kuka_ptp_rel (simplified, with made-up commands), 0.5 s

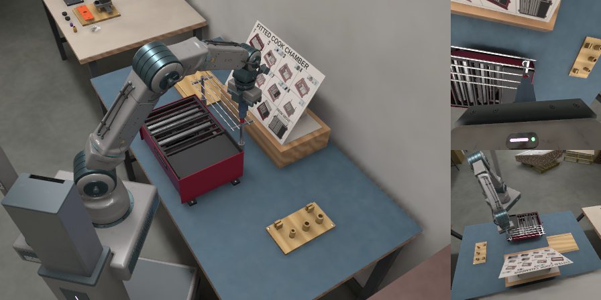R joints 64 30 29 93 -17 65 3, 435 -360 285, -5 2 -100, -55 -84 1, 0. Torso joints 542. Base. Camera -607 -519 1252, 66 14 -74, 20 -98 0

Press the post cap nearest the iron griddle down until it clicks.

PTP_REL {A1 0.43, A2 -0.81, A3 -0.17, A4 2.66, A5 -0.15, A6 -4.28, A7 0.20}
